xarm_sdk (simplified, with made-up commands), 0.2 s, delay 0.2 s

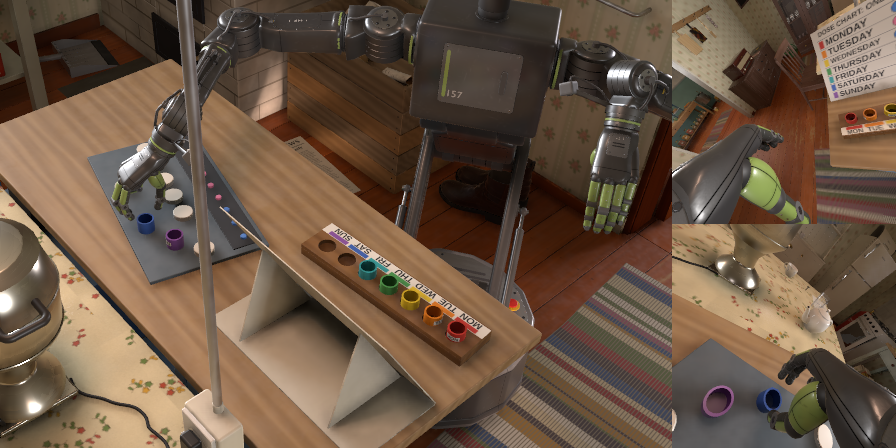R 470 -621 69, -1 -1 -100, 68 -74 0, 44, tips 15 17 124, 24 76 125, 6 77 125, -10 40 66, -21 39 60. L 436 246 285, 0 0 -100, -100 0 0, 96, tips 15 12 123, 21 -106 124, 4 -106 125, -13 -107 122, -28 -104 102. Base. Camera 1689 77 1262, -72 -17 -67, -26 96 4
right.set_servo_cartesian([470.5, -620.5, 69.4, 179.8, 0.7, 42.6])
right.set_gripper_position(394)
right.move_thumb(14.7, 17.0, 124.4)
right.move_index(23.7, 76.3, 125.1)
right.move_middle(6.4, 76.6, 124.9)
right.move_ring(-9.7, 40.3, 65.8)
right.move_little(-21.5, 38.9, 59.6)
left.set_servo_cartesian([436.4, 246.0, 285.0, 180.0, 0.1, -90.0])
left.set_gripper_position(850)
left.move_thumb(15.1, 12.0, 123.1)
left.move_index(21.1, -105.7, 124.2)
left.move_middle(4.0, -106.2, 125.3)
left.move_ring(-12.5, -106.9, 121.5)
left.move_little(-28.1, -104.4, 102.2)
base.move(0.0, 0.0, 0.0)

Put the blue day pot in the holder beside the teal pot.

right.set_servo_cartesian([469.5, -620.2, 37.9, 179.9, 0.7, 42.6])
right.move_thumb(14.7, 16.8, 124.5)
right.move_middle(6.4, 76.4, 124.9)
right.move_ring(-9.7, 40.3, 65.9)
right.move_little(-21.3, 38.9, 59.0)
left.set_servo_cartesian([436.5, 245.7, 284.9, 180.0, 0.1, -90.0])
